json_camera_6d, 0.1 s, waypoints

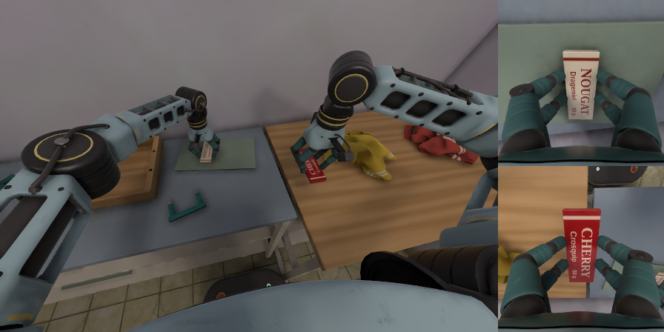R 168 -10 452, 0 61 79, -98 16 -12, 37, tips 18 -25 131, 19 27 131, -19 27 131, -19 -26 131. L -168 -56 660, 0 61 79, -100 1 -1, 38, tips 19 27 131, 19 -27 131, -19 -27 131, -19 27 131. Base. Camera 512, 0 -61 -79
{"right": {"position": [0.168, -0.010, 0.452], "rotation": [0.202, 0.777, -0.597, -0.979, 0.160, -0.123], "gripper": 0.037, "thumb": [0.018, -0.025, 0.131], "index": [0.019, 0.027, 0.131], "middle": [-0.019, 0.027, 0.131], "ring": [-0.019, -0.026, 0.131]}, "left": {"position": [-0.168, -0.056, 0.660], "rotation": [0.011, 0.794, -0.608, -1.000, 0.010, -0.005], "gripper": 0.038, "thumb": [0.019, 0.027, 0.131], "index": [0.019, -0.027, 0.131], "middle": [-0.019, -0.027, 0.131], "ring": [-0.019, 0.027, 0.131]}, "base": [0.000, 0.000, 0.000]}

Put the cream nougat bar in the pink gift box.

{"right": {"position": [0.169, -0.010, 0.451], "rotation": [0.198, 0.777, -0.597, -0.980, 0.157, -0.121], "gripper": 0.022, "thumb": [0.018, -0.016, 0.128], "index": [0.019, 0.010, 0.126], "middle": [-0.019, 0.011, 0.126], "ring": [-0.019, -0.010, 0.126]}, "left": {"position": [-0.168, -0.057, 0.659], "rotation": [0.011, 0.794, -0.608, -1.000, 0.009, -0.006], "gripper": 0.022, "thumb": [0.019, 0.016, 0.128], "index": [0.019, -0.010, 0.127], "middle": [-0.019, -0.010, 0.126], "ring": [-0.019, 0.010, 0.126]}, "base": [0.000, 0.001, 0.000]}
